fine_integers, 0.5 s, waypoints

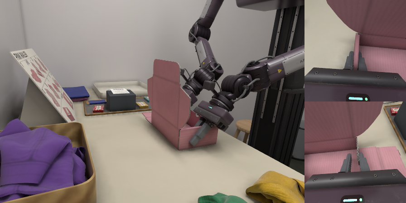R 442 -79 46, 77 -4 -63, -6 -100 -1, 20. L 456 121 29, 67 -2 -74, -3 -100 0, 9. Base. Camera 788 549 290, -40 -87 -27, -91 41 4
44164,-7908,4602,28208,-968,13412,2023,45649,12110,2913,29205,-420,11239,913,0,0,0

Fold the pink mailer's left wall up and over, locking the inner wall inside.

40133,-11286,9157,29932,-1421,12108,24,45636,12130,2899,29197,-406,11239,455,5,-5,-6
